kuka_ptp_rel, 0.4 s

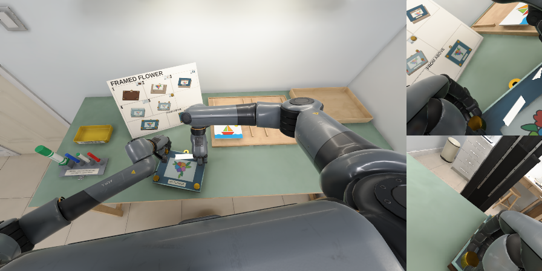R joints 59 31 -82 83 103 -84 -115, 426 -56 803, 0 0 -100, -99 14 0, 16, tips 16 31 122, 25 65 124, 6 63 123, -13 40 65. L joints 16 48 -58 110 11 -49 48, 485 117 801, -1 1 -100, -92 40 2, 15, tips 18 -32 122, 25 -64 124, 6 -63 123, -13 -40 64. Torso joints 728. Base. Head -9 57. Camera 119 -10 1470, 54 -8 -84, -16 -99 0

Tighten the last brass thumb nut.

R: PTP_REL {A1 -6.39, A2 11.52, A3 3.81, A4 11.65, A5 -0.73, A6 19.98, A7 27.98}
R: GRIP(0.3)
R: SET_thumb({thumb_x 0.7, thumb_y 3.5, thumb_z -1.8})
R: SET_index({index_x 0.1, index_y -5.6, index_z -2.1})
R: SET_middle({middle_x 0.0, middle_y -3.3, middle_z -1.0})
R: SET_ring({ring_x -0.1, ring_y 0.0, ring_z -2.7})
L: PTP_REL {A1 23.33, A2 10.21, A3 -18.33, A4 -2.32, A5 45.10, A6 18.25, A7 -47.20}
L: GRIP(0.4)
L: SET_thumb({thumb_x -0.2, thumb_y -1.2, thumb_z 0.5})
L: SET_index({index_x 0.0, index_y 2.7, index_z -0.6})
L: SET_middle({middle_x 0.0, middle_y 2.0, middle_z -0.1})
L: SET_ring({ring_x -0.1, ring_y -0.1, ring_z -4.6})
SET_torso({t1 -1.1})
